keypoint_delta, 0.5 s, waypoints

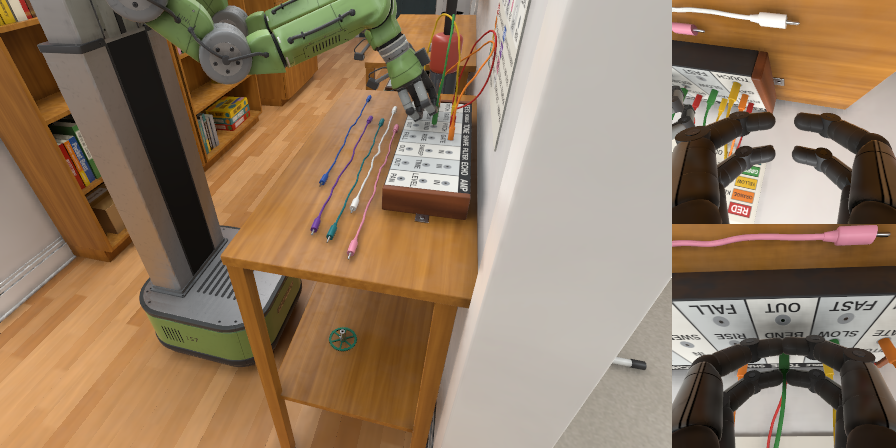R 195 352 837, 50 85 -15, 28 1 96, 0, tips 18 -6 130, 18 5 129, -18 9 131, -18 -9 131. L 186 310 1055, 69 64 -34, 31 16 94, 16, tips 19 16 131, 18 -16 131, -18 -16 131, -18 16 130. Base. Camera 1183, -3 61 79, 100 4 0

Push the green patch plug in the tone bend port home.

R499520500500500500500500500t501511493i500483489m500480486r500520486 L500500500i500500500m500500500r500501500 B500500500
